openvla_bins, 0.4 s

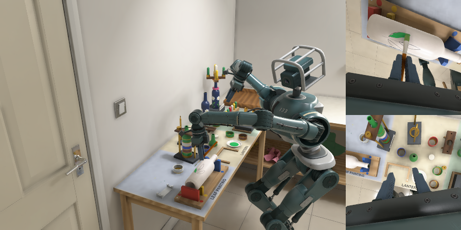R 324 -96 1828, -39 83 40, 8 -40 91, 40. L 144 207 1533, 16 95 26, 39 -30 87, 9. Base. Camera 1708, -4 -92 -38

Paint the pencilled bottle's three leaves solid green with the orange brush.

128 128 128 128 128 128 94 129 124 127 128 128 128 0 128 128 128
